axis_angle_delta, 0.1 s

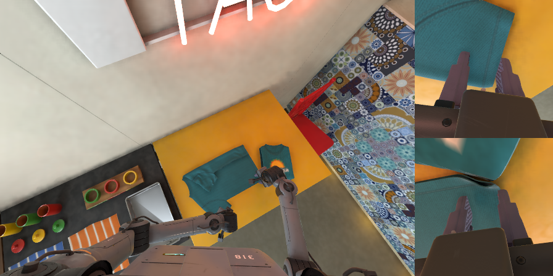R 281 -301 835, 0 0 -100, -88 -48 0, 34. L 84 -93 831, 0 0 -100, -50 -87 0, 35. Base. Camera 212 2 1767, 31 1 -95, 3 -100 0

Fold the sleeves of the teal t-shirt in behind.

right position: 0.0 0.0 -0.1; rotation: 0.54 0.67 0.52 0.1
left position: 0.0 0.0 0.0
base: 0.0 0.0 0.0
